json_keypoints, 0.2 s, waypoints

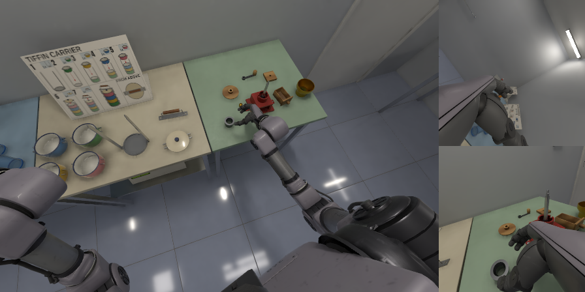R 506 -327 95, 50 48 -72, 63 -78 -9, 62, tips 15 8 125, 24 85 126, 5 85 125, -11 40 66, -27 38 60. L 586 379 483, 97 21 9, 20 -98 9, 96, tips 15 12 123, 26 -105 124, 5 -106 125, -16 -106 122, -40 -102 103. Base. Camera 207 -30 784, 31 -19 -93, -54 -84 0
{"right": {"points": [446.3, -385.3, 181.6, 480.6, -295.7, 98.7, 531.7, -359.1, 91.6], "thumb": [14.8, 8.2, 124.5], "index": [23.9, 84.8, 125.7], "middle": [5.0, 85.1, 125.5], "ring": [-11.3, 40.2, 65.8], "little": [-27.0, 37.5, 59.6]}, "left": {"points": [469.3, 353.8, 471.8, 597.8, 322.1, 487.7, 574.6, 435.3, 477.5], "thumb": [15.0, 12.0, 123.1], "index": [25.9, -105.4, 124.4], "middle": [5.0, -106.2, 125.3], "ring": [-16.1, -106.4, 121.7], "little": [-39.7, -102.1, 103.2]}, "base": [0.0, 0.0, 0.000]}

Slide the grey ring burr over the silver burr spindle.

{"right": {"points": [456.9, -380.7, 157.3, 491.0, -290.8, 74.7, 542.6, -354.2, 67.6], "thumb": [14.9, 8.0, 124.5], "index": [23.9, 85.0, 125.7], "middle": [5.0, 85.0, 125.5], "ring": [-11.3, 39.5, 66.5], "little": [-27.1, 37.2, 60.0]}, "left": {"points": [469.5, 354.1, 472.0, 597.9, 322.3, 487.8, 574.9, 435.5, 477.7]}, "base": [-0.1, -1.0, -0.001]}
